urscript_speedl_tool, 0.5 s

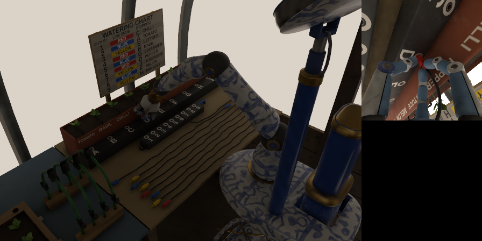R -192 947 1267, -40 83 38, -60 -56 57, 12, tips 0 -18 147, 11 7 142, -9 8 140. Base. Camera 1037, -1 62 79, 100 1 0

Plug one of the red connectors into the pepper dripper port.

speedl(in_tool([-0.002, 0.028, -0.046, 0.00, 0.00, 0.00]), a=5)
rq_move(255)
set_thumb([0.000, 0.000, 0.000])
set_index([0.000, 0.000, 0.000])
set_middle([0.000, 0.000, 0.000])
set_base([0.000, 0.000, 0.000])
